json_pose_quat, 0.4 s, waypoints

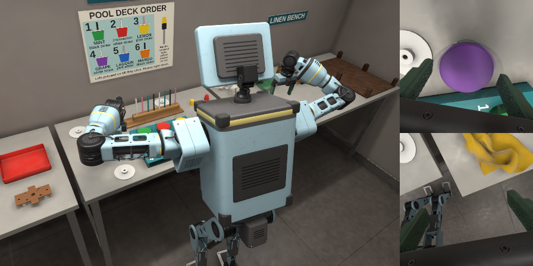R 332 -413 264, 0 0 -100, 0 -100 0, 110. L 382 461 97, 0 0 -100, 96 -27 0, 91. Base. Camera -726 571 1086, 69 -34 -64, -38 -92 9
{"right": {"position": [0.332, -0.413, 0.264], "rotation": [0.001, 1.000, 0.001, 0.001], "gripper": 0.110}, "left": {"position": [0.382, 0.461, 0.097], "rotation": [0.000, 0.796, 0.605, 0.002], "gripper": 0.091}, "base": [0.000, 0.000, 0.000]}

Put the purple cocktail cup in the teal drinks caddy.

{"left": {"position": [0.335, 0.319, 0.125], "rotation": [0.000, 0.791, 0.612, -0.001], "gripper": 0.080}}
